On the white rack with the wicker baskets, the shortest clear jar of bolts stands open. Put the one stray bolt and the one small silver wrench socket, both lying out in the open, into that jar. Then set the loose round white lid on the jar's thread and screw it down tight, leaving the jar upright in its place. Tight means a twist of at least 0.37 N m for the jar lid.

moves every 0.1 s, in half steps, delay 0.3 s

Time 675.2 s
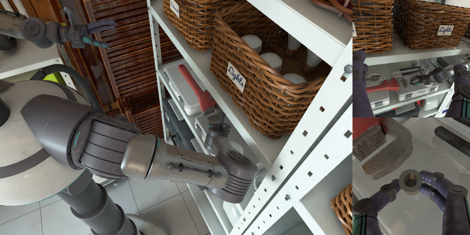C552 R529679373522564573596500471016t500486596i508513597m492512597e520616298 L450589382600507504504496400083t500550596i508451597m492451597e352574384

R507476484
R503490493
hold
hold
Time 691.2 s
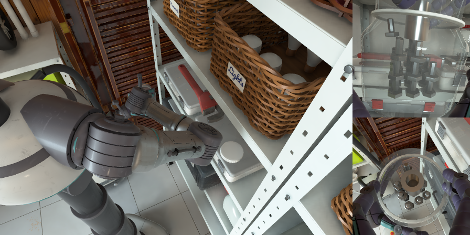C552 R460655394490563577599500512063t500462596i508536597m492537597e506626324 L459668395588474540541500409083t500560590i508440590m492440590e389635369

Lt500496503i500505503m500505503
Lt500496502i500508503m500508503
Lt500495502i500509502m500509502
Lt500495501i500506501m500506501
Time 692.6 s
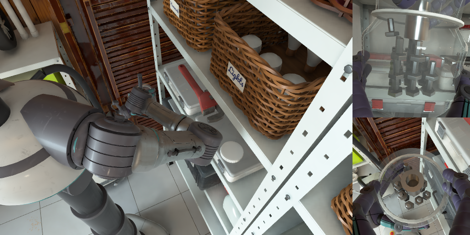C552 R460655394490563577599500513063t500462596i508536597m492537597e506626324 L459668395588474540541500409082t500547596i508454597m492454597e388635369

Rt500499500i500501500m500501500
hold
Rt500499500i500500499m500500499
Ri500501500m500501500
Rt500495500i500505500m500505500
Rt500492499i500508500m500507500
Rt500494500i500506500m500505500
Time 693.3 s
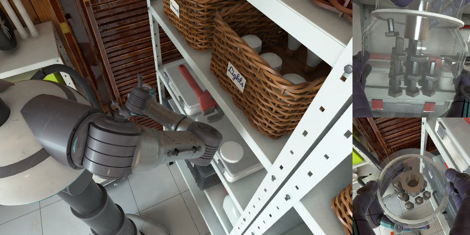C552 R460655394490563577599500513068t500460596i508539597m492539596e506626324 L459668395588474540541500409082t500547596i508454597m492454597e389635369

Rt500498500i500502500m500502500
hold
hold
R500490498t500498500i500503500m500502500
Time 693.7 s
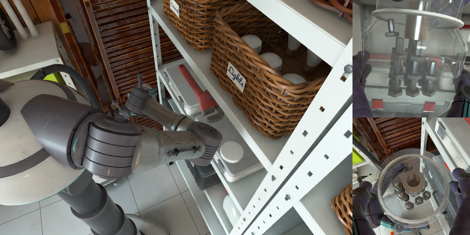C552 R460655394490563577599500512081t500453596i508546597m492546597e506626324 L459668395588474540541500409082t500547596i508454597m492454597e389635369

R499474496t500496500i500504500m500503500
R499464494m500503500
R501462494
R499472496
R500486498
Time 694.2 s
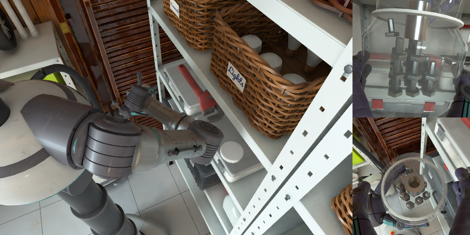C552 R460652393490563577599500512083t500451596i508549597m492548596e507625324 L459668395588474540541500409082t500547596i508454597m492454597e389635369

hold
hold
hold
R507500495500508500500e497508492
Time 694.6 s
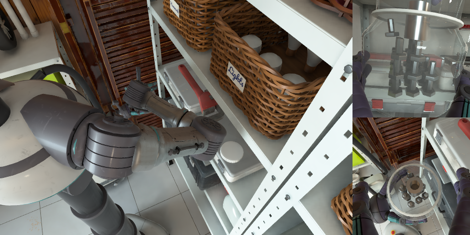C552 R461647393490563577599500512083t500450596i508549597m492549596e508623325 L459668395588474540541500409082t500547596i508454597m492454597e389635369

R516500489498518500500e496512489
R523498482498526500500 Lt500463502i500535500m500532501
R529498479498530500500
R532500476498534500500
R532500476496538501500
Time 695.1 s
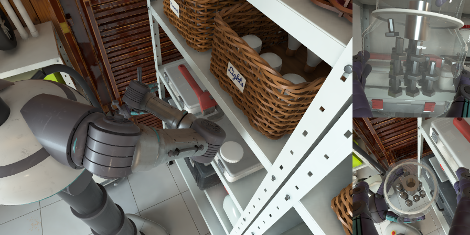C552 R462648392495563577600501506083t500450596i508549597m492549596e508624324 L459668395588474540541500409082t500547596i508454597m492454597e389635369

R534498476496538501500
R534500476496538501500
R541506470496538501500e499510484
R551510464496536501500e505508473
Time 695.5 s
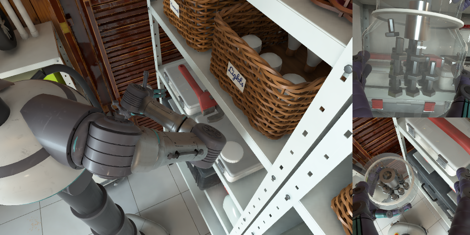C552 R469647387513565575598501482083t500450596i508549597m492549596e508626322 L459668395588474540541500409082t500547596i508455597m492454596e389635369

R565522456496534501500
R578532447496530503500
R581536445496528503500
R581536445496526503500
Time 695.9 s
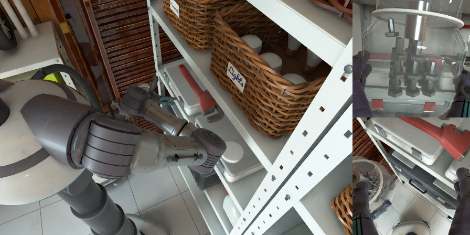C552 R479649381532567567590501456083t500450596i508549597m492549596e508627318 L459668395588474540541500409082t500547596i508455597m492454596e389635369

R581538445496526503500e525472435
R581538443496526503500e522470439
R581536445496526503500e519466448
R580536447496526503500
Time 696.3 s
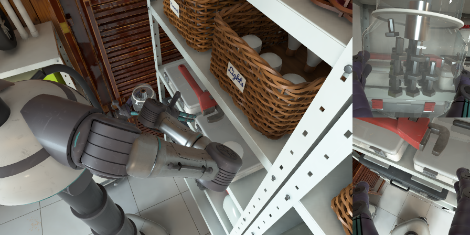C552 R498657369545570555577501436083t500450596i508549597m492549596e516621302 L459668395588474540541500409082t500547596i508455597m492454596e389635369

R574534450498524502500
R565530456498522502500
R558526461496518503500
R552524464496516503500
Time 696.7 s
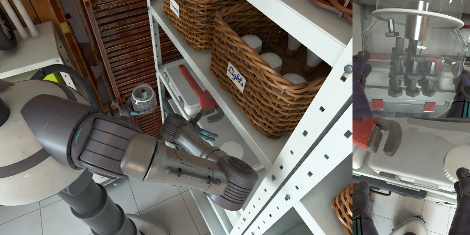C552 R514664359553572546565501424083t500450596i508549597m492549596e519616294 L459668395588474540541500409082t500547596i508455597m492454596e389635369

R543520470498514502500
R534516476498512502500
R520508486
R507502495500502500500
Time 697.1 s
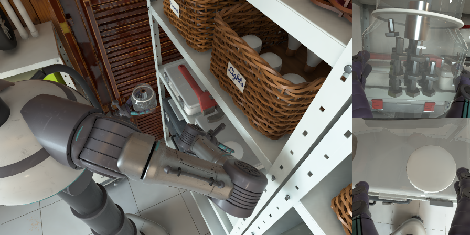C552 R527670350557574537554500416083t500450596i508549597m492549596e521611290 L459668395588474540541500409082t500547596i508455597m492454596e389635369

hold
hold
R505508503497500507500
R512518508492500514500
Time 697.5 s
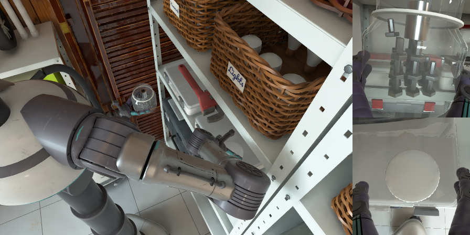C552 R532672347558574533549500413083t500450596i508549597m492549596e522609289 L459668395588474540541500409082t500547596i508455597m492454596e389635369

R516524509489500518500
R516524509489500518500
R511524506491500518500
R507522503493500516500e495514507
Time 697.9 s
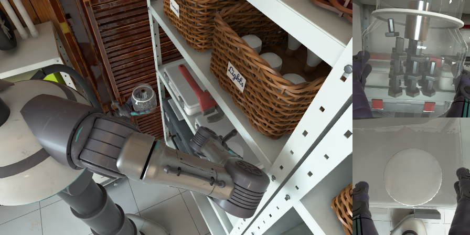C552 R534675348553579530549500413083t500450596i508549597m492549596e522610290 L459668395588474540541500409082t500547596i508455597m492454596e389635369

R504518501494500511500
R502514502495500507500
R500508502499500504500
hold
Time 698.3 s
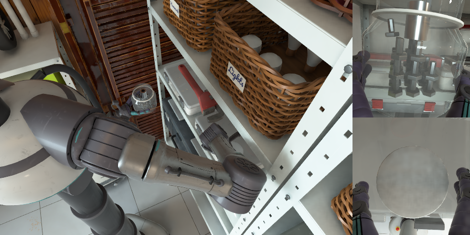C552 R536680349543587524549500413083t500450596i508549597m492549596e521612292 L459668395588474540541500409082t500547596i508455597m492454596e389635369

Lt500464502i500536500
Rt500502500i500498500m500497500
Rt500505500i500495500m500494500
Rt500505500i500495500
Rt500504500i500496500m500494501
Rt500504500i500496500m500493501
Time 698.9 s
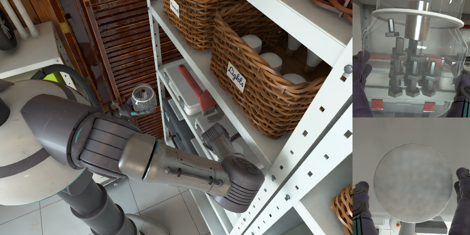C552 R536682349541588523549500413083t500451596i508548597m492548596e521613293 L459668395588474540541500409082t500547596i508455597m492454596e389635369

Rt500504500i500496500
R500500500i500496500
Rt500499500i500501500m500494501
Rt500498500i500501500m500494500
hold
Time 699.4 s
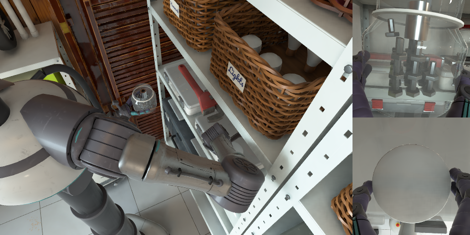C552 R536682349541588523549500413075t500457596i508542597m492543596e521613293 L459668395588474540541500409082t500547596i508455597m492454596e389635369

Rm500494500
Rm500493501
Rt500508501i500495501
Rt500516502i500489502m500488502
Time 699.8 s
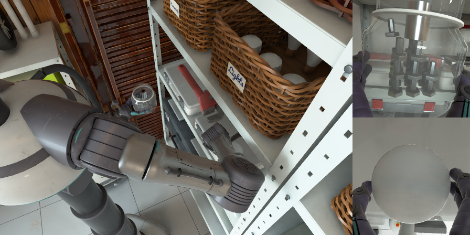C552 R536682349541588523549500413075t500455596i508543597m492541596e521613293 L459668395588474540541500409082t500547596i508455597m492454596e389635369

R500498500t500522501i500485501m500483501
R495490497t500519501i500486501m500482501
R491482494500500500500t500519501i500486501m500481501
R482480489
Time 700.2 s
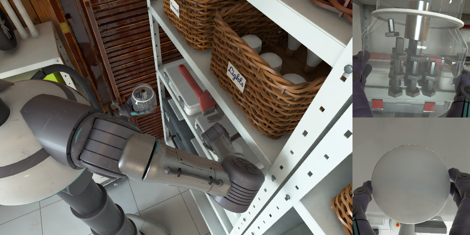C552 R536682349541588523549500413071t500458596i508540597m492540596e521613293 L459668395588474540541500409082t500547596i508455597m492454596e389635369

R471480487
R467484486
R471488487
R482494491
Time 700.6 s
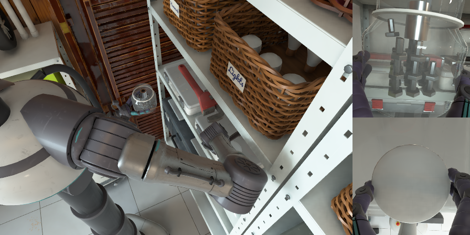C552 R534679348541588523549500413070t500458597i508539597m492539597e521611292 L459668395588474540541500409082t500547596i508455597m492454596e389635369

hold
hold
hold
R484488513498492500500
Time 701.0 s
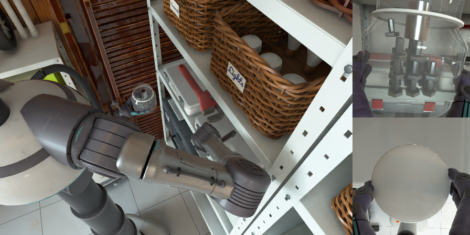C552 R528676346541588523549500413070t500458597i508539597m492539597e522609290 L459668395588474540541500409082t500547596i508455597m492454596e389635369

R464478527498484500500 Lt500465502i500537499m500532501
R449468542498476502500
R438462550496470503500
R431458555496466501500e494524534
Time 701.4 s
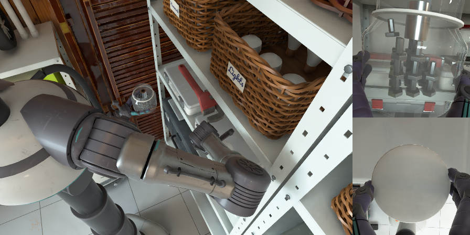C552 R526675347540588524552500415070t500458597i508539597m492539597e522609290 L459668395588474540541500409082t500547596i508455597m492454596e389635369

R427454558496466501500e491530540
R425454558496464503500
R425454558496464503500
R427454558496464501500
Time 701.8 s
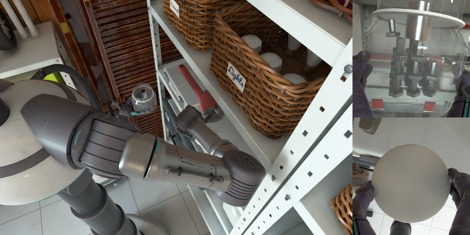C552 R512667358533589530570498428070t500458597i508539597m492539597e521612296 L459668395588474540541500409082t500548596i508455597m492455597e389635369

R427454558496466501500
R425454558496466503500
R425454558496464503500e469508579
R427456558496464503500e465504577
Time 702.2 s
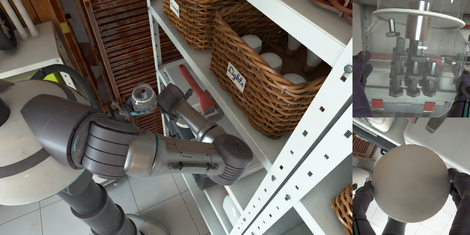C552 R496657370524591535586497449070t500458597i508539597m492539597e519617308 L459668395588474540541500409082t500548596i508455597m492455597e389635369

R431460555494464503500e464496573
R443474545496464501500e469492556
R455490534496464501500
R463498529496464503500
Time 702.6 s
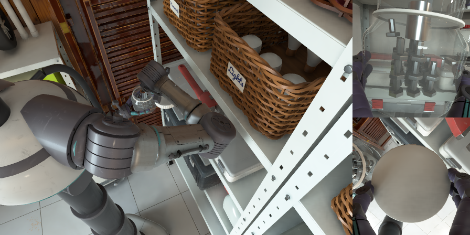C552 R480648382513592537596498473070t500458597i508539597m492539597e512618324 L459668395588474540541500409082t500548596i508455597m492455597e389636369

R465498529496466503500
R466498528496466503500
R468500526496468503500
R471500521496472501500
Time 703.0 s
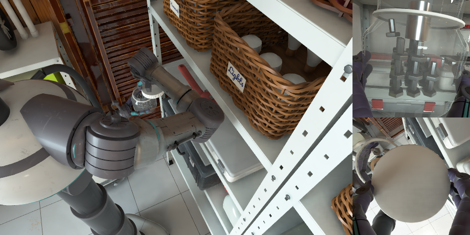C552 R470645390502593535600498500070t500458597i508539597m492539597e507617334 L459668395588474540541500409082t500548596i508455597m492455597e389635369

R475498519498476500500
R479500516498478500500
R482504513498482500500
R489512506496488501500e487508506
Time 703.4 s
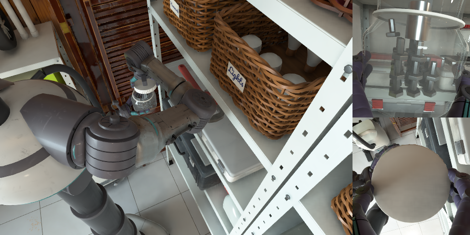C552 R464645395494595532598499522070t500458597i508539597m492539597e503615339 L459668395588474540541500409082t500548596i508455597m492455597e389635369

R495520497494494499500
R499522494
R501516494
R501510494
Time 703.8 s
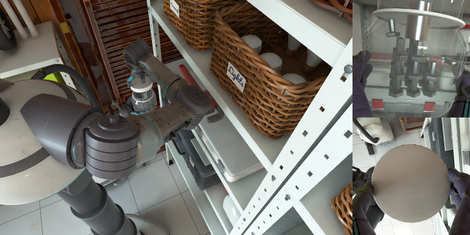C552 R460647397490595529595501533070t500458597i508539597m492539597e500615342 L459668395588474540541500409082t500548596i508455597m492455597e389635369

R503504493
R503500491502500502500
R502500489504500501500
R503502491513500504500
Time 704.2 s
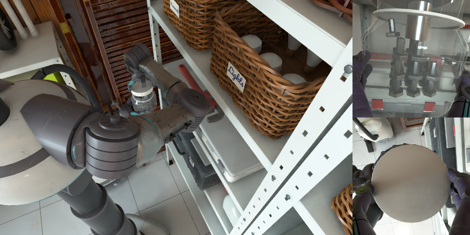C552 R461651396490596528594500533070t500458597i508539597m492539597e499616341 L459668395588474540541500409082t500548596i508455597m492455597e389635369

R501502494519500507500
R501504496522500508500
R502506498519500507500
R500508500513500504500
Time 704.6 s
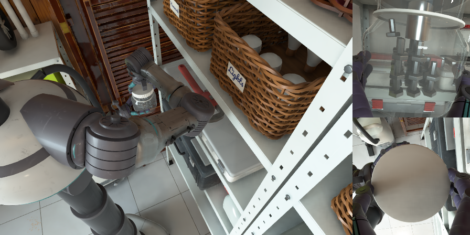C552 R461651394488593534594500533070t500458597i508539597m492539597e502617339 L459668395588474540541500409082t500548596i508455597m492455597e389635369

R498508502507500503500
R498508502
R498508500
R500506500m500483500
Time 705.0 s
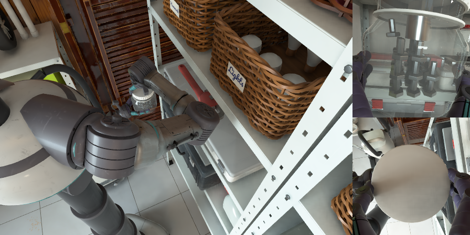C552 R461652394484588544594501533070t500458597i508539597m492539597e504620334 L459668395588474540541500409082t500548596i508455597m492455597e389635369

hold
hold
Rt500515501i500490501m500488500
Rt500505501i500497501m500496501
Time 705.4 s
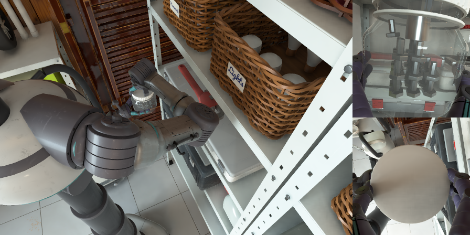C552 R461653395483588545594501533070t500457596i508539597m492539596e504620333 L459669395588474540541500409082t500548596i508455597m492455597e389635369

Rt500499500i500501500m500501500
hold
Ri500501500m500501500
Rt500500501i500501500
Rt500498500i500503500m500503500
Rt500496500i500505500m500506500
hold
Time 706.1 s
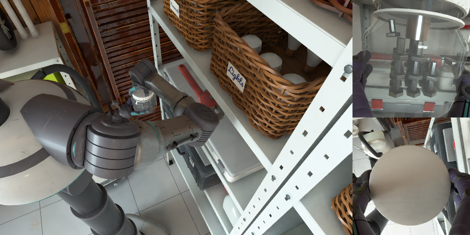C552 R461654395483588545594501533074t500455596i508540597m492540596e504620333 L459668395588474540541500409082t500548596i508455597m492455597e389635369

Rt500499500
R498498498500498498500
R498498500493494495500t500499500i500503499m500503500
R498498500484488493500t500498500
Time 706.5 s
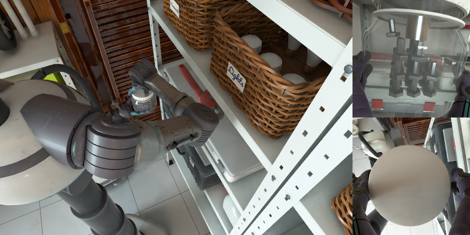C552 R461654395483588545594501533083t500452596i508545597m492546596e504620333 L459668395588474540541500409082t500548596i508455597m492455597e389635369

R498498502478484490500 Lm500530501
R500498502475482486500i500502500
R498498500473480487500e477486533
R498498500475480486500
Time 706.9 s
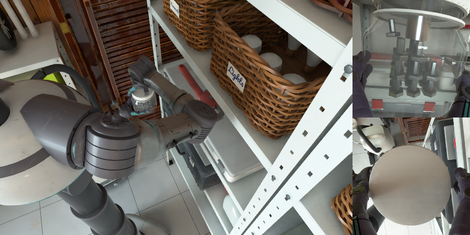C552 R461654395484591539593500537083t500451596i508548597m492549596e503619335 L459668395588474540541500409082t500548596i508455597m492455597e389635369

R498498500476482488500
R498496500477484488500
R498498500480484489500
R498500500484480491500
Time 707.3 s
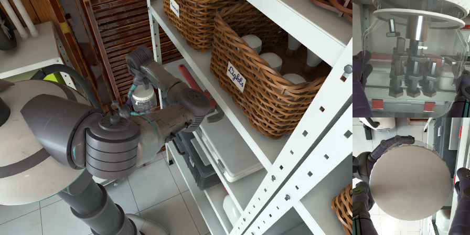C552 R461654395490597520586499550083t500450596i508550597m492550596e499616342 L459668395588474540541500409082t500548596i508455597m492455597e389636369

R500498500490452492500
R500498500497422494500
R500500500502406498500
R500500500504404497500e504494499
